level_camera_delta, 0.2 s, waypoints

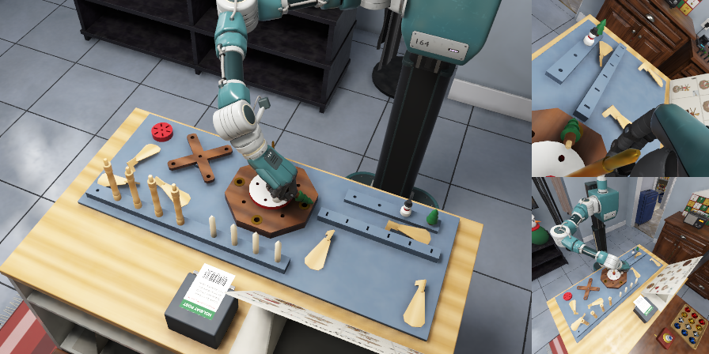R 40 1024 793, -2 100 1, 89 2 -45, 6, tips 16 35 124, 24 53 125, 6 59 125, -10 42 56, -22 41 51. Base. Camera 1948, 1 78 63, 100 -1 0

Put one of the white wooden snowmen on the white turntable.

R476504521500511500494t500510497i499498499m500492496r500500500l501499500 B500500500
